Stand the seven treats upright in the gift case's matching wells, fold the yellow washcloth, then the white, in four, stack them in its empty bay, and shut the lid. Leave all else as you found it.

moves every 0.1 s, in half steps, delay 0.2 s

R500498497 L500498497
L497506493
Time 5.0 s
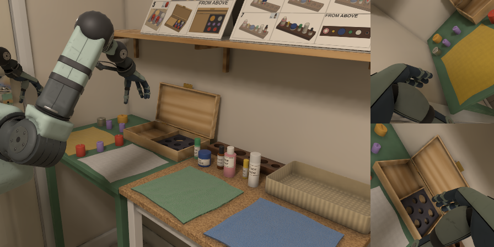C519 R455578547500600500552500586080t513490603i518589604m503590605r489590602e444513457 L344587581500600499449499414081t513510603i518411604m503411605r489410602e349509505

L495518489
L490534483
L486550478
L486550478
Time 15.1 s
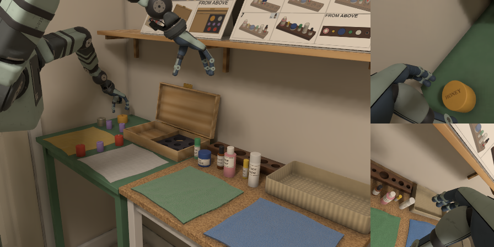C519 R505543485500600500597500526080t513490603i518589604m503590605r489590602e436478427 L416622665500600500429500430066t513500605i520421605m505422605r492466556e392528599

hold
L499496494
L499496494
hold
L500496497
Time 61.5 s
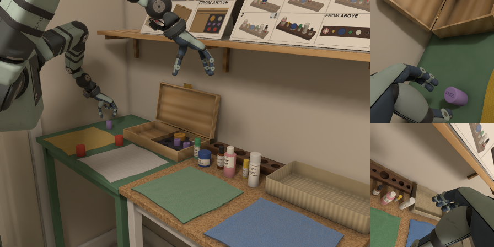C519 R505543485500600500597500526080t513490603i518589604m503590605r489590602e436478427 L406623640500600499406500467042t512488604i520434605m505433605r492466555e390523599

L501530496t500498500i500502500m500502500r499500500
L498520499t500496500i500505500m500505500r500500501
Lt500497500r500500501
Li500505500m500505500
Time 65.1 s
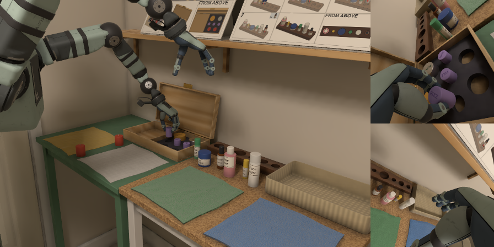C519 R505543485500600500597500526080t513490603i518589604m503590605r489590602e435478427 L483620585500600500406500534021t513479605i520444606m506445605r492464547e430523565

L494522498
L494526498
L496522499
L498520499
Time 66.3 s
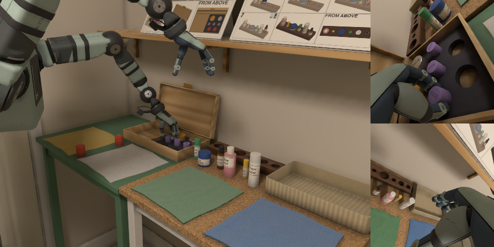C519 R505543485500600500597500526080t513490603i518589604m503590605r489590602e435478427 L482630585500600500406500534021t513479605i520444606m506445605r492464547e430530566

L498500499t499500500i500501500m500501500
Lt500501500i500499500m500499500
hold
Lt501500500i500499500m500498500
L497498498t500501500i500498500
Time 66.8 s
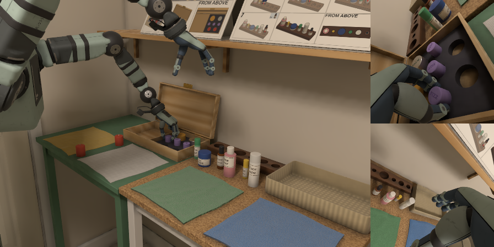C519 R505543485500600500597500526080t513490603i518589604m503590605r489590602e435478427 L482630585500600500406500534025t513481605i520443606m506444605r492464547e430530566

L497490498t500505500i500494500m500494500
L500478497t500506500i500493500m500493500r500501504
L500466497t500503500i500495500
L494458498t500499500i500501500m500499500r500501504
L467458501t500501500i500499500m500498500r500501505
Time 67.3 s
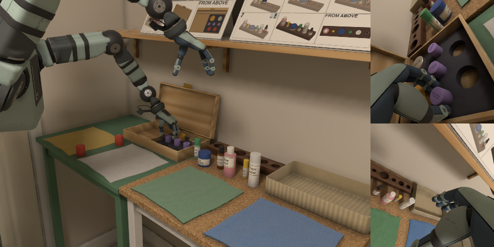C519 R505543485500600500597500526080t513490603i518589604m503590605r489590602e436478427 L482628585500600500406500534033t513484605i520438606m506439605r492464548e430529566

L439466503500498500500t500505500i500495500m500495500
L415480506500496500500t499508500i500492500m500492500
L405496506500496500500r500500502
L399504507500496500500
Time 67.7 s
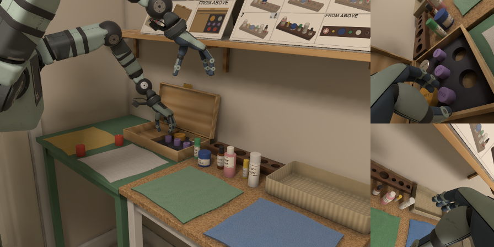C519 R505543485500600500597500526080t513490603i518589604m503590605r489590602e435478427 L476620585500600500406500534038t513486605i520436606m506435606r492466554e429520565

L399506507500496500500
L399506507499494502500
L401504505
L403504505500496500500
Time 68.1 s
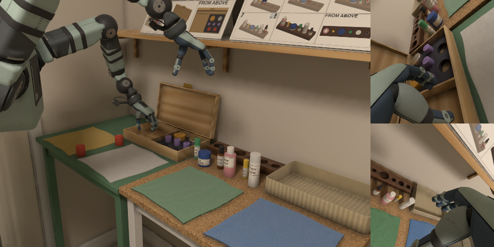C519 R505543485500600500597500526080t513490603i518589604m503590605r489590602e436478427 L455621587501600500405500531050t512492605i520430606m506429605r492466556e425516569

L408504506500496500500
L428502505500496500500
L450500501
L474500499
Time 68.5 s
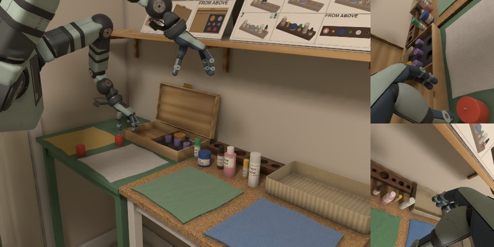C519 R505543485500600500597500526080t513490603i518589604m503590605r489590602e436478427 L435622589500600500404500527050t512492605i520430606m506429605r492466556e419516577

hold
hold
hold
L501506491
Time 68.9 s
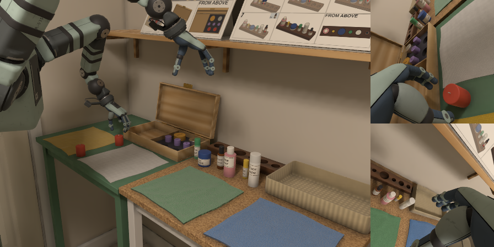C519 R505543485500600500597500526080t513490603i518589604m503590605r489590602e436478427 L429622589501600500404501527050t512492605i520430606m506429605r492466556e416516580

L503516482t500498500i500501500m500502500
L504526481t501500500m500501500
L503532485t501495500i499502500m500503500r500500499
L500530493t500499500i500500499m500502500r500501500e512532501
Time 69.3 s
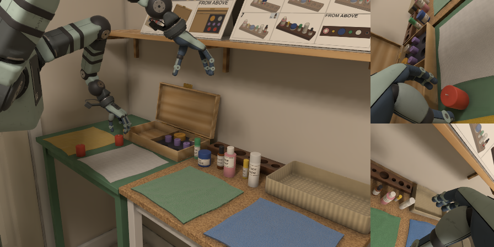C519 R505543485500600500597500526080t513490603i518589604m503590605r489590602e436478427 L429624588500600500404500527050t512492605i520430606m506429605r492466556e417518580

L500524497t500496500i500504500m500505500
L500512497t500496500i500505500m500505500
Li500505500m500506500
Lt500496500i500505500m500506500
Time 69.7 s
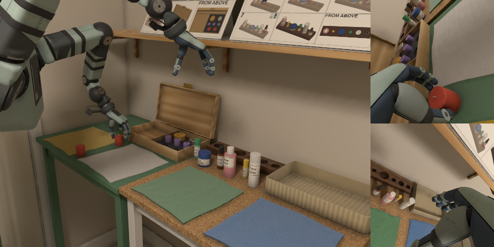C519 R505543485500600499597500526080t513490603i518589604m503590605r489590602e436478427 L430630586500600500404500527045t513489605i520431605m506433606r492467555e418524581

Lt500496500i500506500m500506500r500499500
L498498499t500495500m500506500
Lt499500500i500506500m500501500
Lt500498499i500502499m500502499
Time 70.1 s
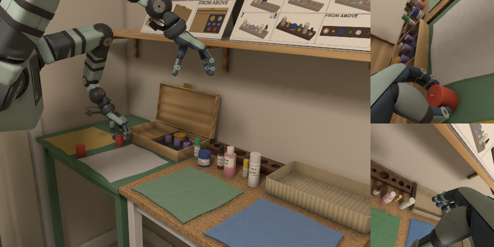C519 R505543485500600500597500526080t513490603i518589604m503590605r489590602e436478427 L430631586500600500404500527034t513485605i520438606m506440606r492467556e418524581

Lt500492498i500503499m500504498r500500499
L498496499t501485497i499504499m499506498r500500497
L500476497t501488498
L501454496i499505499
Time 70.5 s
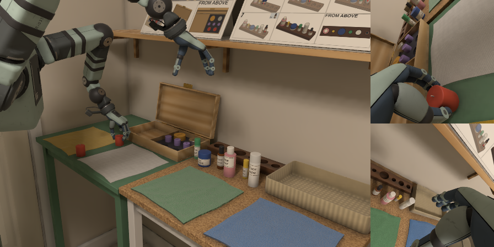C519 R505543485500600500597500526080t513490603i518589604m503590605r489590602e436478427 L430631586500600500404500527032t513485604i520441605m506441605r492466555e418524581

L514430490m500506498r500500498
L534422483t501489498r500500498
L564446469502502501500
L588480459500504500500r500500498
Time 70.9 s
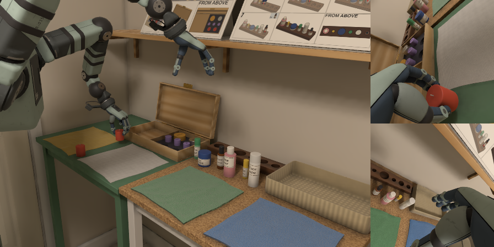C519 R505543486500600499597500526080t513490603i518589604m503590605r489590602e436478427 L431622586500600500404501527030t513484604i520441605m505441605r492466552e418516578

L601496454500506500500
L603500455
L603498455500504500500t501488498i499506499r500499498
L601498454500504500500t501487498m500506498
